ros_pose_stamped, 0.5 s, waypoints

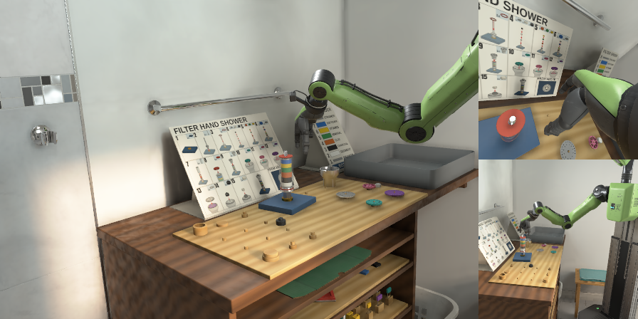R 533 -465 178, 11 2 -99, 19 -98 0, 54, tips 15 0 125, 15 94 126, 6 43 74, -10 40 66. Base. Camera 610 853 427, 9 -97 -21, -100 -8 -6
pose: {position: {x: 0.5328, y: -0.4652, z: 0.1778}, orientation: {x: -0.994, y: -0.097, z: -0.056, w: 0.006}}
gripper: {position: 0.0543}
thumb: {thumb_x: 0.0154, thumb_y: -0.0005, thumb_z: 0.1247}
index: {index_x: 0.0152, index_y: 0.0942, index_z: 0.1256}
middle: {middle_x: 0.0064, middle_y: 0.0434, middle_z: 0.0739}
ring: {ring_x: -0.0100, ring_y: 0.0402, ring_z: 0.0660}
base: {forward: 0.0000, left: 0.0000, turn_left: 0.000}

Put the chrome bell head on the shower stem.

pose: {position: {x: 0.4330, y: -0.5960, z: 0.1026}, orientation: {x: -0.955, y: -0.210, z: 0.203, w: -0.045}}
gripper: {position: 0.0544}
index: {index_x: 0.0153, index_y: 0.0944, index_z: 0.1256}
middle: {middle_x: 0.0064, middle_y: 0.0431, middle_z: 0.0738}
ring: {ring_x: -0.0099, ring_y: 0.0400, ring_z: 0.0652}
